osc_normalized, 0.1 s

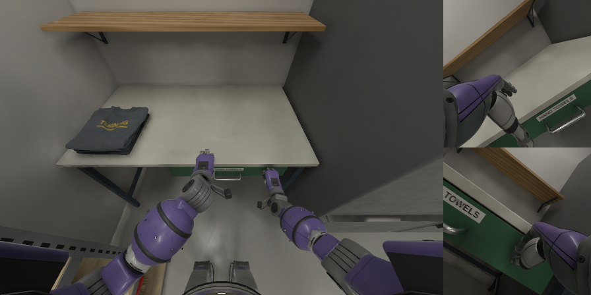R 459 -228 719, 64 0 -77, 77 -1 64, 0, tips 15 41 125, 21 51 126, 4 47 124, -13 51 122. L 385 47 904, 34 0 -94, -94 0 -34, 96, tips 15 12 123, 21 -105 124, 4 -106 125, -12 -107 122. Base. Head 0 52. Camera 77 0 1429, 62 0 -78, 0 -100 0

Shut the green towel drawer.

[0.006, 0.000, 0.000, 0.000, 0.000, 0.000, 1.00, 0.000, 0.000, 0.000, 0.000, 0.000, 0.000, 0.000, 0.000, 0.000, 0.000, 0.000, 0.000, 0.000, 0.000, 0.000, 0.000, 0.000, 0.000, -0.99, 0.000, 0.000, 0.000, 0.000, 0.000, 0.000, 0.000, 0.000, 0.000, 0.000, 0.000, 0.000, 0.000, 0.000, 0.000, 0.000, 0.000]
